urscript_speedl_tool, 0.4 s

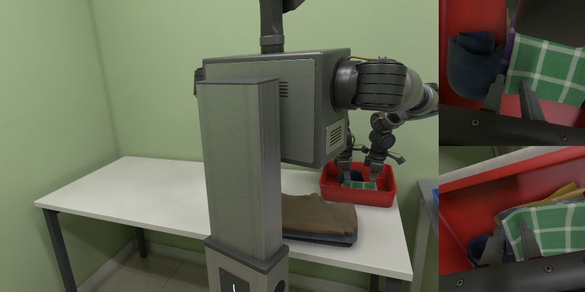R 613 588 1204, -3 98 19, -42 16 -89, 24. L 527 589 1245, 20 98 7, -42 15 -89, 24. Base. Camera 636, -2 30 95, 100 8 0

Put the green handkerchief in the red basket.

speedl(in_tool([-0.003, -0.022, -0.035, 0.08, 0.01, -0.01]), a=5) # right
rq_move(199) # right
speedl(in_tool([0.006, -0.023, -0.034, 0.09, -0.01, 0.01]), a=5) # left
rq_move(199) # left
set_base([0.000, 0.000, 0.000])
